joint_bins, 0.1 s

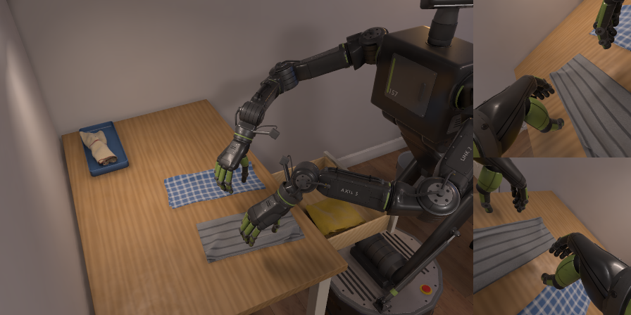R joints 65 31 -68 80 55 -56 27, 616 -108 875, 0 9 -100, 93 37 3, 48, tips 14 15 124, 21 78 126, 4 78 125, -13 79 122, -27 81 109. L joints 63 22 -65 73 43 -62 38, 633 82 856, -1 -6 -100, -98 20 0, 60, tips 15 -9 124, 21 -84 125, 4 -84 125, -12 -84 122, -27 -87 109. Torso joints 410. Base. Camera 981 730 1672, -32 -73 -60, -90 43 -4

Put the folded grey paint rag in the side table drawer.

128 128 128 128 128 128 128 129 128 128 128 128 128 128 128 128 128 128 128 128 128 128 128 127 127 127 125 127 132 125 158 128 128 128 128 128 128 128 128 128 128 128 128 128 128 128 128 128 128 128
